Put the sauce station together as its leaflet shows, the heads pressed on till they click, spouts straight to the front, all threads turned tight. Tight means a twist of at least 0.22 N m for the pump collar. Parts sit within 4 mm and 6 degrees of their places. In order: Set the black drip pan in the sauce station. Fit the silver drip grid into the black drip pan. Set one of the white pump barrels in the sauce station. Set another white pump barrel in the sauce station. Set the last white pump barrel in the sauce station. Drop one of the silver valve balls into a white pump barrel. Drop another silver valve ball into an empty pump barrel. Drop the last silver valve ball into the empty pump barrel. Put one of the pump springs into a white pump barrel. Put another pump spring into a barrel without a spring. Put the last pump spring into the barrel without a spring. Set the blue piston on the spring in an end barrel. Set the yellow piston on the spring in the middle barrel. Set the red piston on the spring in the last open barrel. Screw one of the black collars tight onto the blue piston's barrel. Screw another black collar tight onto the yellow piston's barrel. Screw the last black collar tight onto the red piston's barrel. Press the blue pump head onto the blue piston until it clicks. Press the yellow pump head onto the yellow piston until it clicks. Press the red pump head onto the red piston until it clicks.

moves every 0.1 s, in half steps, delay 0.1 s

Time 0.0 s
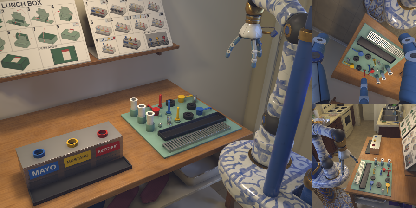C528 R600609562500600500417500444142t500418647i571541647m429541647e612559482

hold
B500503500
B501512499
B502523498
B503534496
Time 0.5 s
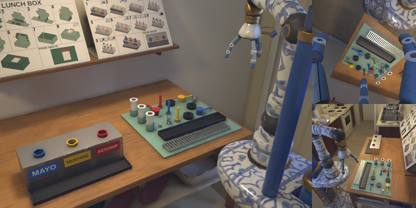C528 R599610560500600500417500444142t500418647i571541647m429541647e611559481

B503541496
B504546495
B504548495
B504546495
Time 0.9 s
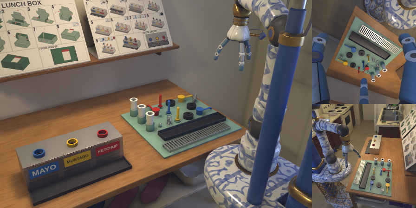C528 R584609551500600500416500445142t500418647i571541647m429541647e597559473

B503540496
B503532497
B502522498
B501511499
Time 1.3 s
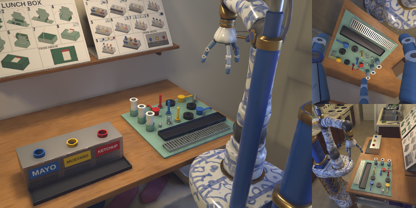C528 R570609544500600500416500446142t500418647i571541647m429541647e581559465

hold
hold
hold
hold
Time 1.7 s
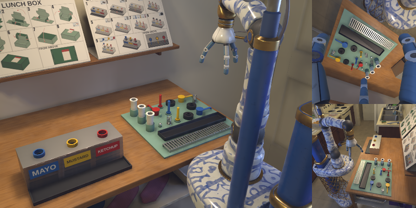C528 R570610543500600500416500446142t500418647i571541647m429541647e579559463

hold
hold
R498504501t500504500i496498500m504498500
R498510501t500510500i492495500m508495500
R494518502t500512500i490494500m510494500
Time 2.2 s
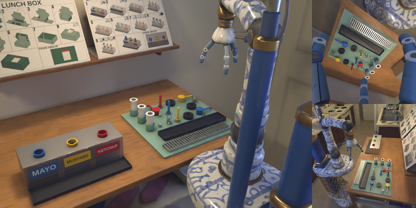C528 R569610543500600500416500446142t500419647i570540647m430540647e579559463

R492526503500502500500t500510500i491495500m509495500
R489538505500510500500t500507500i491495500m509495500
R487546506500520500500t500505500i491495500m509495500
R486548504500530500500t500505500i491495500m509495500
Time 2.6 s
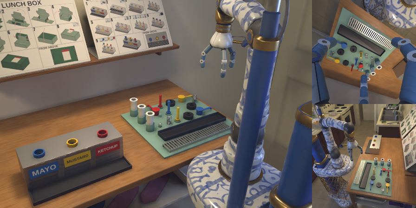C528 R568615544500600500414500449117t500433647i557533647m443533647e579559464

R486548504500540500500t500506500i491495500m509495500
R487548506500544500500t500507500i491495500m509495500
R487548506500544500500t500508500i490494500m510494500
R486548504501542502500t500508500i490494500m510494500
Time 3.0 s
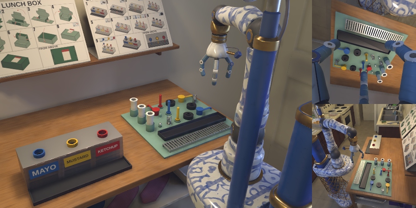C528 R565626545500600499404500473095t500441647i546527647m454527647e579559466

R486546504501542502500t500508500i490494500m510494500
R487546506500544500500t500508500i490494500m510494500
R487548506500544500500t500509500i489494500m511494500
R486548504500542500500t500512499i489494499m511494499
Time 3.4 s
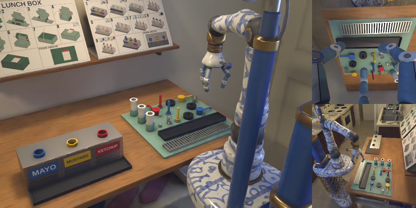C528 R562636547500600500400500505069t500451647i534520647m466520647e579558469

R486546504500542500500t500512499i495497499m505497499
R487546506502544499500t500512500i495497500m505497500
R487546506503544501500t500512500i496498500m504498500
R486546504501544502500t500503500i495497499m505497499
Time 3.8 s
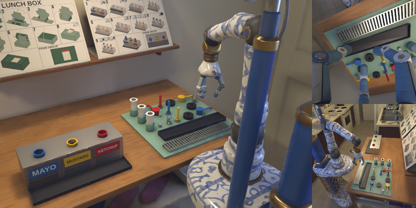C528 R559646548500600500407501536046t500466646i525515646m475515646e579559473

R486546504500544500500t500514494i479488490m521488490
R487546506500542500500t500504500i499500500m501500500
R487546506501542502500t500508498i492495497m508495497
R487546506501542502500t500497503i510505504m490505504
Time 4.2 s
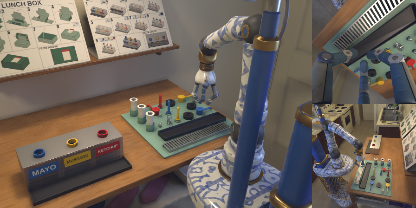C528 R556656549500600500423501563017t500478644i512507642m488507642e579559479

R486548504500540500500i507504503m493504503
R486550504500532500500
R489550505501522502500
R492542503501512502500
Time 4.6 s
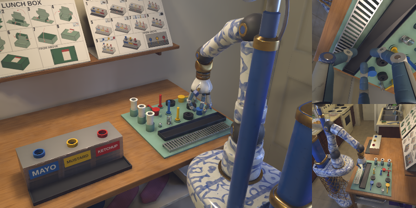C528 R553667550500600500443500582032t500476647i520512646m480512646e578560487

R494532502
R496522501
R498514501
R500506500
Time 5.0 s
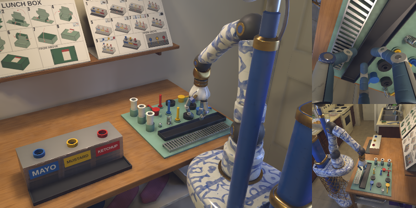C528 R552674551500600500448500585033t500475647i521512647m479512647e578561492

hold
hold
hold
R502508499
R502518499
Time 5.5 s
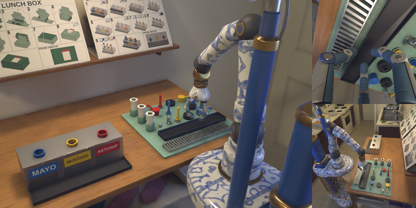C528 R552675551500600500448500585033t500475647i521512647m479512647e578562493

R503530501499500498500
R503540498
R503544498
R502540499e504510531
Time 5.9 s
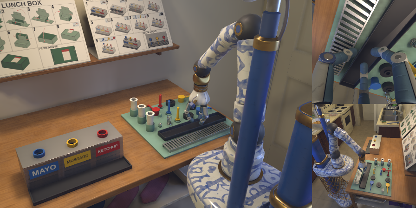C528 R552681551500600499448501585033t500475647i521512647m479512647e578563497

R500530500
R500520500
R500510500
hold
